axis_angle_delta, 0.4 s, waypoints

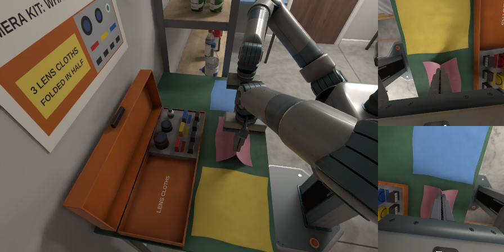R 436 -138 883, 0 2 -100, -100 0 0, 3. L 437 74 884, 0 -3 -100, 100 0 0, 2. Base. Camera 535 512 1503, 12 -64 -76, -99 -17 -2

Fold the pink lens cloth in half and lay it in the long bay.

right position: 0.0 0.0 3.8; rotation: -0.62 0.78 -0.07 0.2; gripper: 0.3
left position: 0.0 0.1 3.8; rotation: 0.82 0.52 0.24 0.1; gripper: 0.3
base: 0.0 0.0 0.0
